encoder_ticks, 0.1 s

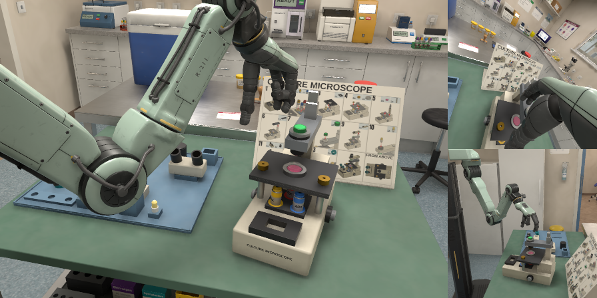R joints 52 32 111 1 -106 -3, 473 -467 299, 0 -2 -100, 66 -75 2, 95, tips 19 -2 150, 31 111 150, 8 112 150, -13 49 79. Torso joints 743. Camera -233 -367 561, 89 -2 -45, -1 -100 3
2640,2417,3312,2062,847,2018,95,19,-2,150,31,111,150,8,112,150,-13,49,79,743

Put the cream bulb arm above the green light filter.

2593,2366,3351,2049,852,2006,81,19,2,149,31,100,150,8,101,150,-13,48,79,743
